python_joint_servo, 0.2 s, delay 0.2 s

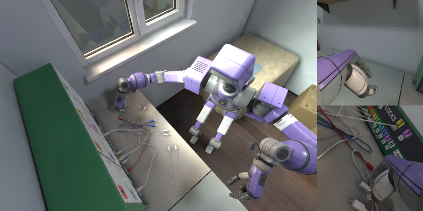R joints 26 59 33 77 73 -71 -50, 434 -616 21, 6 -19 -98, 96 30 0, 12, tips 15 27 124, 15 66 125, 7 43 74, -10 40 66. L joints 120 68 -61 129 58 -79 99, 540 202 302, 43 -44 -79, -85 -50 -19, 13, tips 15 -27 124, 15 -67 125, 6 -44 74, -10 -40 66. Torso joints 344. Base. Camera 717 36 1006, -40 -37 -84, -59 81 -7
right.servo_j([0.449, 1.038, 0.573, 1.350, 1.279, -1.239, -0.874])
right.gripper.move(0.012)
right.move_thumb(0.015, 0.027, 0.124)
right.move_index(0.015, 0.066, 0.125)
right.move_middle(0.007, 0.043, 0.074)
right.move_ring(-0.010, 0.040, 0.066)
left.servo_j([2.098, 1.186, -1.066, 2.252, 1.004, -1.370, 1.733])
left.gripper.move(0.013)
left.move_thumb(0.015, -0.027, 0.124)
left.move_index(0.015, -0.067, 0.125)
left.move_middle(0.006, -0.044, 0.074)
left.move_ring(-0.010, -0.040, 0.066)
torso.move(0.344)
base.move(0.000, 0.000, 0.000)

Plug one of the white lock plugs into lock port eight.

right.servo_j([0.452, 1.031, 0.565, 1.341, 1.278, -1.231, -0.884])
right.gripper.move(0.008)
right.move_thumb(0.015, 0.031, 0.124)
right.move_index(0.016, 0.062, 0.125)
right.move_ring(-0.010, 0.041, 0.067)
left.move_thumb(0.016, -0.026, 0.124)
left.move_index(0.015, -0.066, 0.125)
left.move_ring(-0.010, -0.040, 0.067)
